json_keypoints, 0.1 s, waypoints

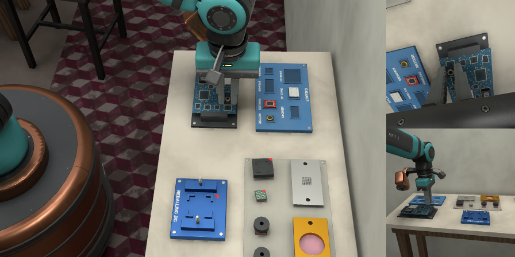R 677 160 55, 0 0 -100, -91 -42 0, 12. Camera 990 -457 799, -34 54 -77, 87 49 -5
{"arm": {"points": [676.9, 160.1, 174.9, 691.6, 166.7, 54.8, 662.1, 153.1, 54.9]}}

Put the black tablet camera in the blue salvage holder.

{"arm": {"points": [684.1, 198.0, 174.9, 693.5, 202.3, 54.9, 675.3, 194.0, 54.8]}}
